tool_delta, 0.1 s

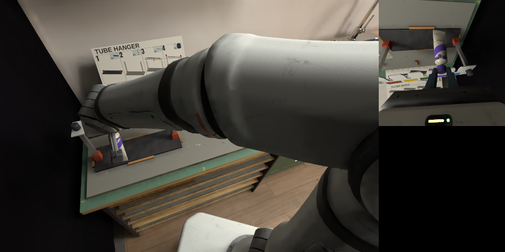R -229 395 334, -36 80 47, -88 -12 -47, 22. Base. Head 14 49. Camera 623, 0 75 66, 100 0 0

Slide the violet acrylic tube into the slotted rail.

R502507504500491484479 B500500500
